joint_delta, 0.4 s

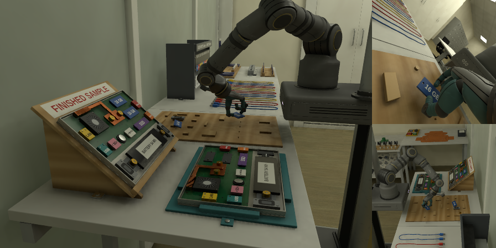R joints -56 66 -50 105 27 75 136, 331 3 798, -14 -9 -99, -81 -56 17, 15, tips 15 20 91, 14 57 92, 5 38 53. Torso joints 558. Base. Camera 254 1166 1124, 22 -93 -30, -97 -23 -1

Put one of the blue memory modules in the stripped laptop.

R313445497547425431464485t500509496i501490496m500500501
